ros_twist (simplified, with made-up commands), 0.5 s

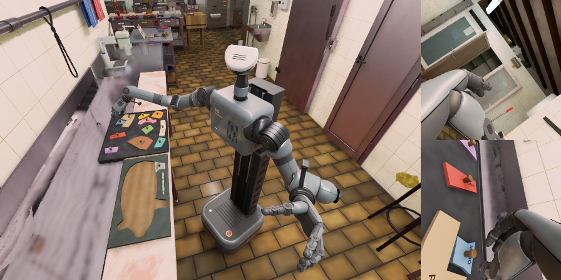R 463 -803 69, 23 -45 -86, 93 36 6, 25, tips 16 26 124, 25 68 124, 6 67 125, -13 40 67. L 396 504 436, 97 -18 17, -16 -98 -12, 96, tips 17 13 122, 29 -106 123, 6 -107 125, -18 -107 121. Base. Camera 638 558 874, -45 -60 -66, -80 60 -1

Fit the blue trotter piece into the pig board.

right_twist: {linear: {x: 0.003, y: 0.003, z: -0.030}, angular: {x: 0.00, y: 0.00, z: 0.00}}
right_gripper: {position: 0.024}
right_thumb: {thumb_x: 0.002, thumb_y: 0.002, thumb_z: 0.000}
right_index: {index_x: 0.000, index_y: 0.000, index_z: 0.000}
right_middle: {middle_x: 0.000, middle_y: 0.000, middle_z: 0.000}
right_ring: {ring_x: 0.000, ring_y: 0.000, ring_z: 0.000}
left_twist: {linear: {x: 0.000, y: 0.000, z: 0.000}, angular: {x: 0.00, y: 0.00, z: 0.00}}
left_gripper: {position: 0.096}
left_thumb: {thumb_x: 0.000, thumb_y: 0.000, thumb_z: 0.000}
left_index: {index_x: 0.000, index_y: 0.000, index_z: 0.000}
left_middle: {middle_x: 0.000, middle_y: 0.000, middle_z: 0.000}
left_ring: {ring_x: 0.000, ring_y: 0.000, ring_z: 0.000}
cmd_vel: {linear: {x: 0.000, y: 0.000}, angular: {z: 0.000}}
